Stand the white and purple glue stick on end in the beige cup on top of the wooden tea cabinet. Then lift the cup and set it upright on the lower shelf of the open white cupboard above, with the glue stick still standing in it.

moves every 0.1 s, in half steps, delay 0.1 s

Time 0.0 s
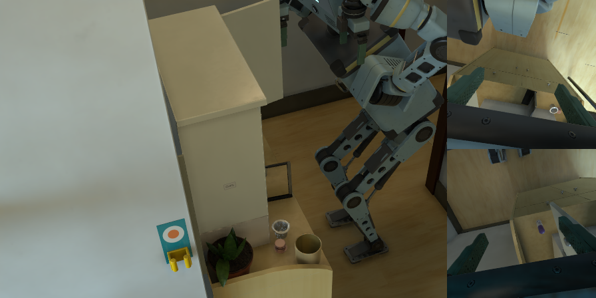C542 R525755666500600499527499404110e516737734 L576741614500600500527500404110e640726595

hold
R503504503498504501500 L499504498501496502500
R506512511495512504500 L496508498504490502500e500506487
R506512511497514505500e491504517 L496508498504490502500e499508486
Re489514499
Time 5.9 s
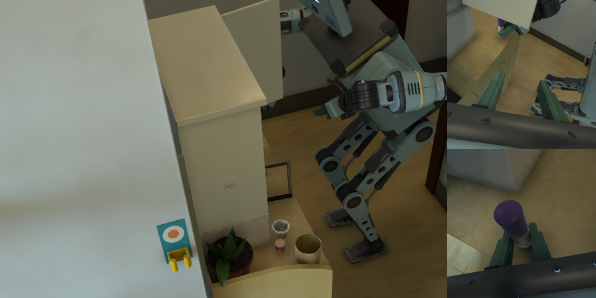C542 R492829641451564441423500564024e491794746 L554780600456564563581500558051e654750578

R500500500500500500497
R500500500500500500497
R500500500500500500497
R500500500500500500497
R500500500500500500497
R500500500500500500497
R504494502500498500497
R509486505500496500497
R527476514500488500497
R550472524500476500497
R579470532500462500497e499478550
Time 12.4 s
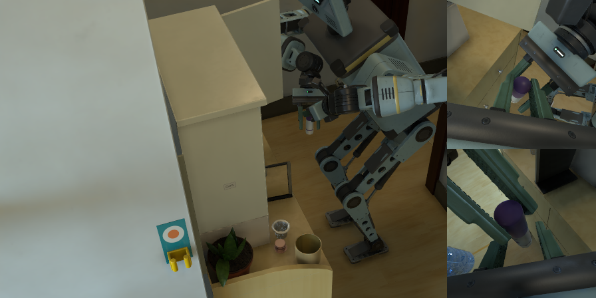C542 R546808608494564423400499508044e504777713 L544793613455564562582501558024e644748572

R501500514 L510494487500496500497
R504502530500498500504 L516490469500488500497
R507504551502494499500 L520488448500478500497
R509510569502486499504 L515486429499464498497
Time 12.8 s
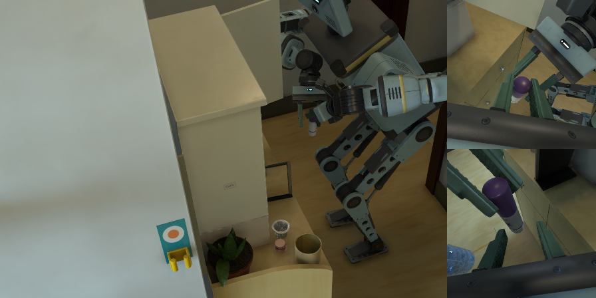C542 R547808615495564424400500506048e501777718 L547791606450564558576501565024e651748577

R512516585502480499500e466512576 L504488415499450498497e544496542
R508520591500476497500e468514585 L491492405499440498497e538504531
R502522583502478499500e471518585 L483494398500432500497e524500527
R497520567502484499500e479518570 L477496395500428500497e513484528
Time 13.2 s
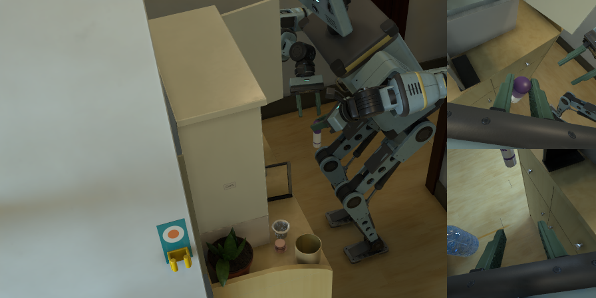C542 R548812633507564424400500491050e494781734 L546789587431564533543500590024e659748584

R493514546e489512550 L477496395497426500497e495464532
R492506525 L479496404497430500497e480448536
L482496414498438501497e467438539
L485498420500444500497e459440533
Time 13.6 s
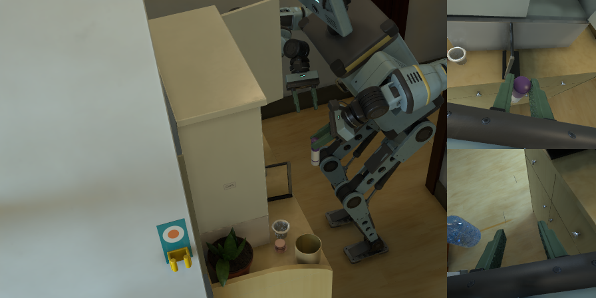C542 R547814639510564424401501487050e493782741 L542788566424564495493500600024e656739591

R500500500 L488498428500448500497e460456517
L489498435500452500497e466472502
L491496438500456500497e465480495
L493498437500454500497e461480493
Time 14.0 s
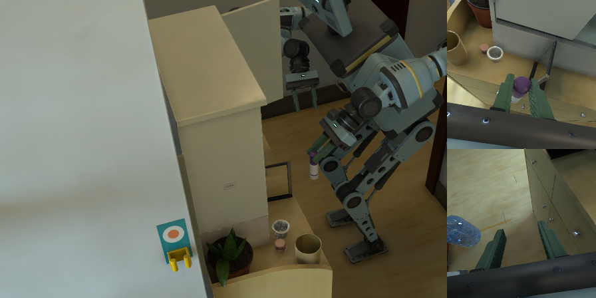C542 R547814639510565424401501487050e493782741 L540788553429565471462500593024e650733593

L493498431500450500497e450476492
L491496425498446501497e443478487
L492494417498438501497e433488471
L493496408498432501497e428504452
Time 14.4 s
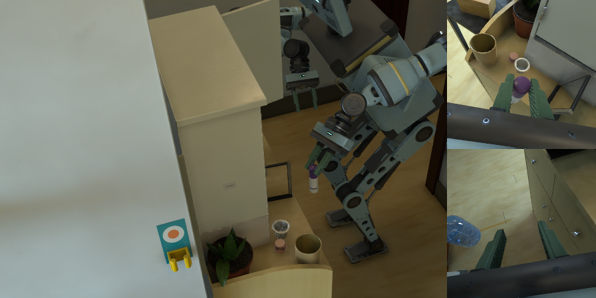C542 R547814639510565424401501487050e493782741 L538787537445565447431501572024e640729590

L494496410498434501497e429514447
L496498421498440501497e433522448
L499496444500456500497e451524458
L501498466500472500497e471522467
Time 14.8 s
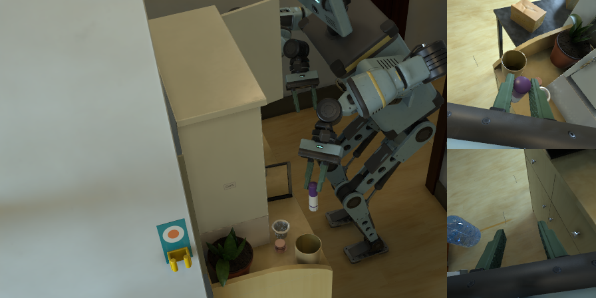C542 R547814639510565424401501487050e493782741 L537787519476565427405501532024e622732577

L502498483500486500497e487514480
L501500494498494501497
L499500498498498501497
L500500500500500500497
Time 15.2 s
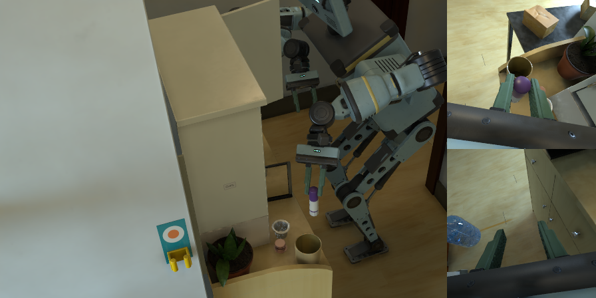C542 R547814639510565424401501487050e493782741 L537786516481564426403500525024e621734575

L500498500500502500497
L501500502500502500497
L501500502500500500497
L500500500500500500497
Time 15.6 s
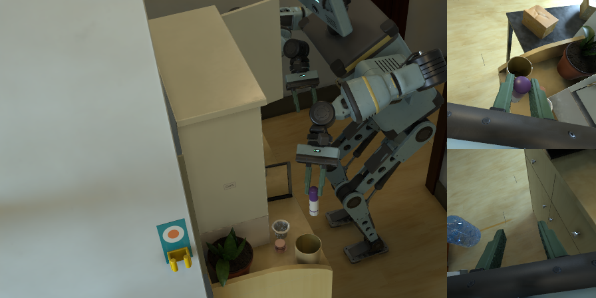C542 R547814639510565424401501487050e493782741 L537786517480564426403500526024e621734575

L495500491500500500497
L494500479500500500497e496518483
L489500458500500500497e492534468
L483502437500500500497e481534467
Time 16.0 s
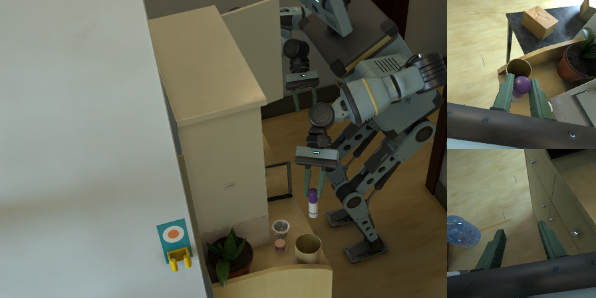C542 R547814639510565424401501487050e493782741 L536786514481564426403500525024e620736573

L480510427500500500497
L477516426500500500497
L482532440500500500497
L487548459498500501497
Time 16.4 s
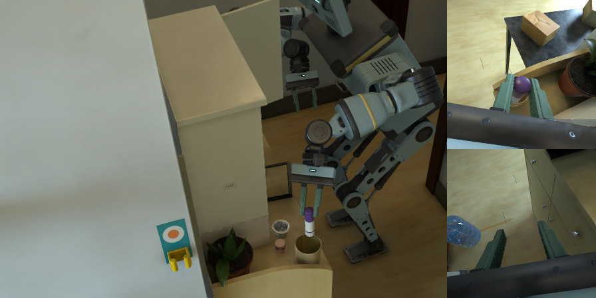C542 R547814639510565424401501487050e493782741 L532790497481565426403500525024e613744566

L495562478498500501497
L499570493500500500497
L500570500500500500497
L498566501500500500497
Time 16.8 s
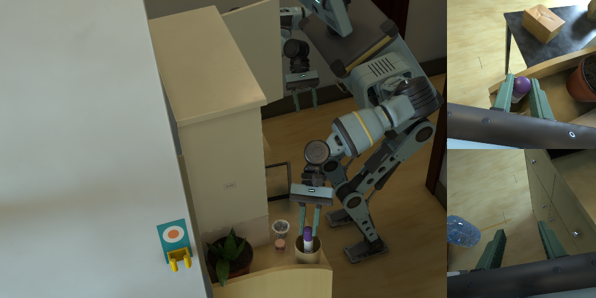C542 R547814639510565424401501487050e493782741 L531802494481565426403500525024e611748563

L500552500500500500497
L501540502500500500497
L501522502500500500497
R500500500 L500512500500500500497
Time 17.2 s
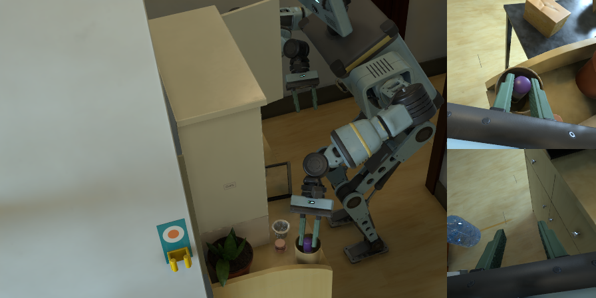C542 R547814639510565424401501487050e493782741 L531813494481564426403500525024e609752560

L500506500
hold
L500506500501500502497
L500506500501500502497
L499506498502500499497
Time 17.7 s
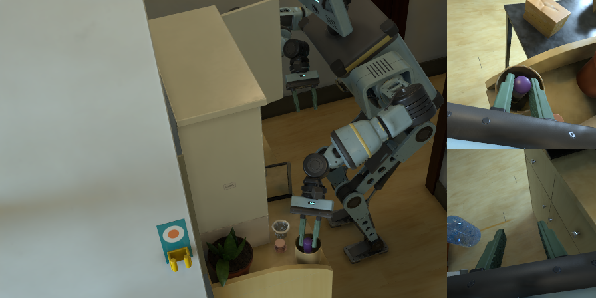C542 R547814639510565424401501487050e493782741 L531813494481564425403500525024e609752560

L499506498502500499497
hold
L500504500501500502497
L500502500501500502508
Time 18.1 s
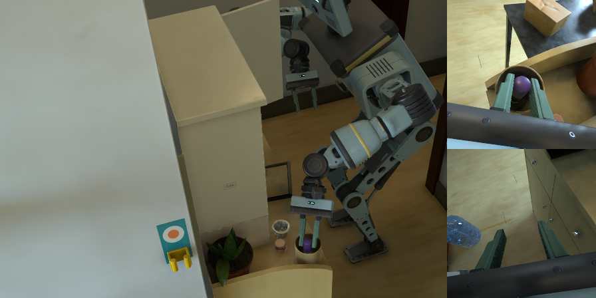C542 R547814639510565424401501487050e493782741 L531813494481564426403500525024e609752560

hold
hold
hold
hold
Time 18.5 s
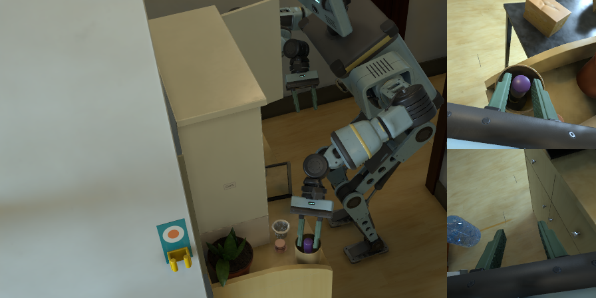C542 R547814639510565424401501487050e493782741 L531813494481564426403500525032e610752560

L499494498
L499488498497500500500
L500480500494502499500
L502474499491502502500
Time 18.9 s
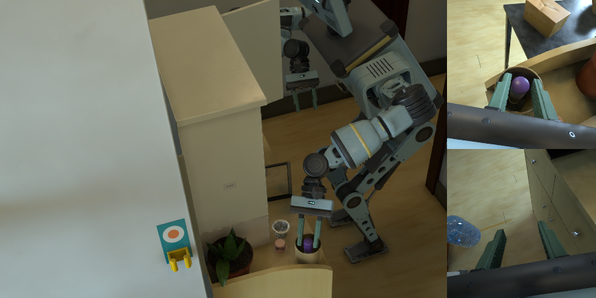C542 R547814639510565424401501487050e493782741 L531812494481563425403500525032e610751560

L500472497485500504500
L497476497479500506540
L499488496472500507540
L499498496468500508540e496506495
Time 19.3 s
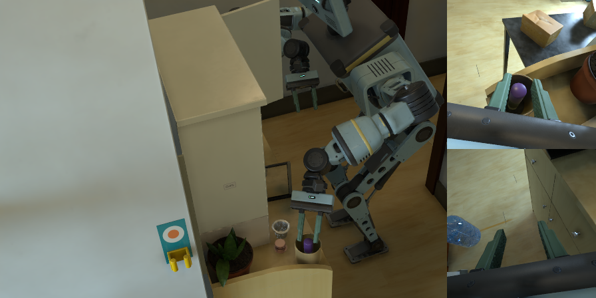C542 R547814639510565424401501487050e493782741 L531807494479555419403500526032e611750561

L499504496469500509540
L499504498473500508527
L500504500479500506500
L499500498485500504500
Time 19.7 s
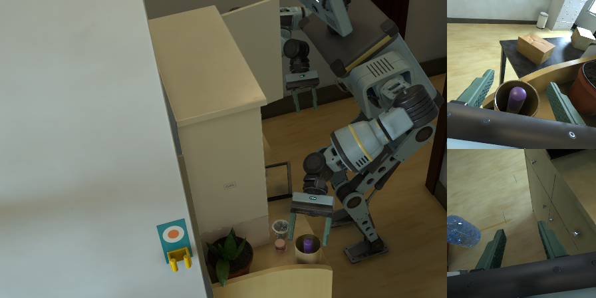C542 R547814639510565424401501487050e493782741 L531807493476533409403500525087e610754559

L499500498
L500500500497500500500
hold
hold
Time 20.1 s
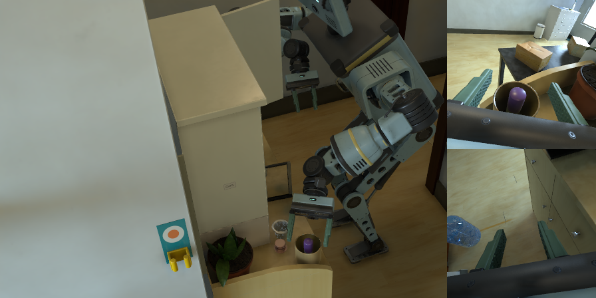C542 R547814639510565424401501487050e493782741 L531807493476528407403500525087e610755558

L500506500
L500512500
L500520500497500500500
L500526497496500501500
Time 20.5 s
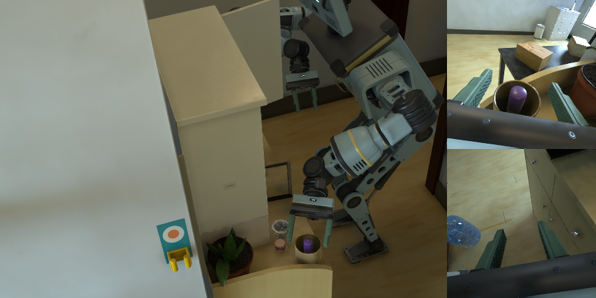C542 R547814639510565424401501487050e493782741 L531808493476528407403500525087e610756558

L500534497494500502500e490520490
L500540497494500502500e487524490
L499538498494500502500e487524490
L500530497496500501500
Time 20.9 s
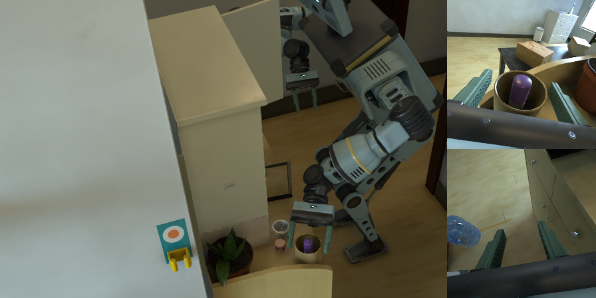C542 R547814639510565424401501487050e493782741 L531816492476524406403500525087e607762555

L499520498
L500516500498500501500
hold
hold
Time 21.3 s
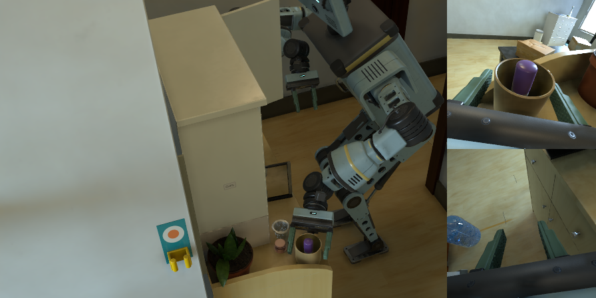C542 R547814639510565424401501487050e493782741 L530820492475522406403500525087e606764554

hold
L500500500500500500496
hold
L502500499500500500496
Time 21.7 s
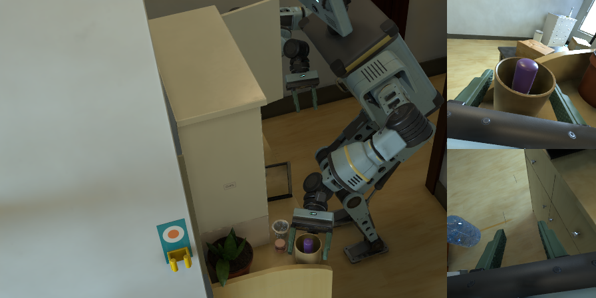C542 R547814639510565424401501487050e493782741 L530820492475521405403500525083e606764554

hold
L500500500500500500496
hold
L500500500500500500496
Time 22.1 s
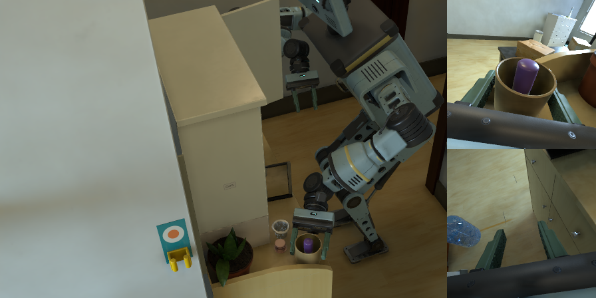C542 R547814639510565424401501487050e493782741 L531820492475521405403500525075e606764554

hold
L500500500500500500496
hold
hold
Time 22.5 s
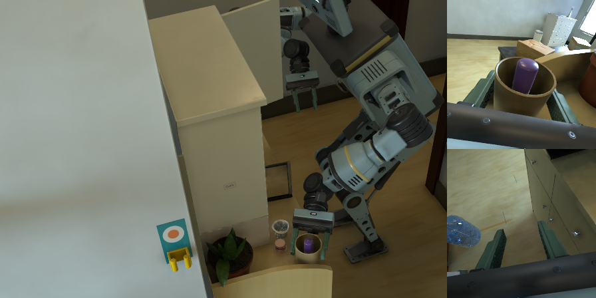C542 R547814639510565424401501487050e493782741 L531820492475521405403500525071e606764554

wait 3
L500496500
L498490501
L498480507500504500500
L497472515500506500500
L493462529500510500500
